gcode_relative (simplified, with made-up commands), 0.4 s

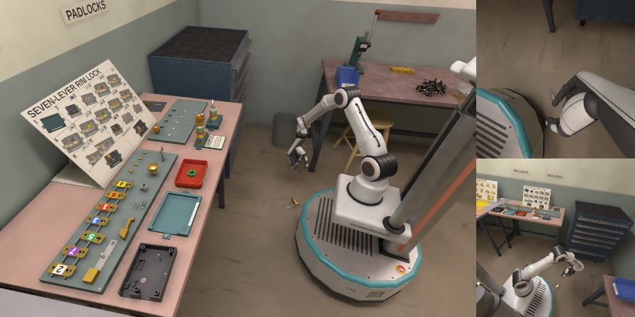R 384 -290 337, -65 41 -65, 73 7 -68, 18, tips 21 39 177, 24 93 178, 7 62 106, -14 57 94, -30 56 85. Base. Camera 367 1014 1443, 26 -72 -65, -93 -36 3

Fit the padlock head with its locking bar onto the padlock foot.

G91 G1 X-6.1 Y4.3 Z-51.1 A5.2 B-9.1 C10.1 S17.9
M100 (middle) -0.6 0.1 -0.9
